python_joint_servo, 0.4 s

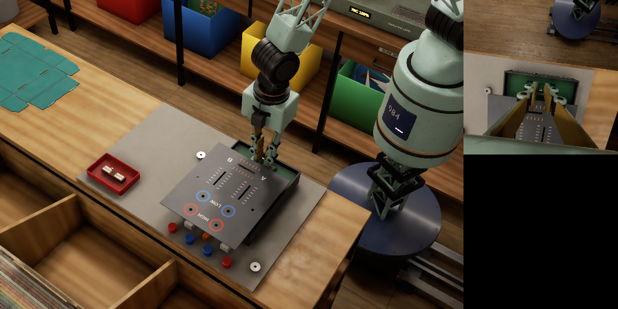R joints -1 36 120 0 25 -24, 682 13 89, 0 0 -100, -43 90 0, 20. Torso joints 166. Base. Camera 1253 761 1154, -35 -56 -75, -87 49 4
arm.servo_j([-0.020, 0.622, 2.088, 0.001, 0.434, -0.425])
arm.gripper.move(0.020)
torso.move(0.166)
base.move(0.000, 0.000, 0.000)

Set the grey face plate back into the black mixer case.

arm.servo_j([0.024, 0.605, 2.004, 0.086, 0.620, -0.498])
